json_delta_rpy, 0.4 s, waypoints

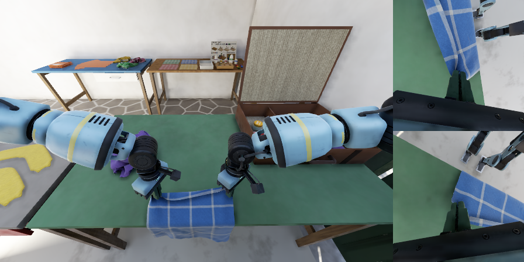R 378 -122 894, -16 1 -99, -64 76 11, 2. L 373 141 892, -13 0 -99, -89 44 11, 2. Base. Head 0 41. Camera 168 0 1378, 75 0 -66, 0 -100 0

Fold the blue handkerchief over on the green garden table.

{"right": {"position": {"x": 63.3, "y": -2.2, "z": -28.6}, "rotation": {"roll": -0.2, "pitch": 1.0, "yaw": 0.0}}, "left": {"position": {"x": 63.6, "y": -2.6, "z": -29.7}, "rotation": {"roll": 0.6, "pitch": 2.6, "yaw": 4.3}, "grip": 0.04}, "head": {"pan": 0.0, "tilt": 0.1}}
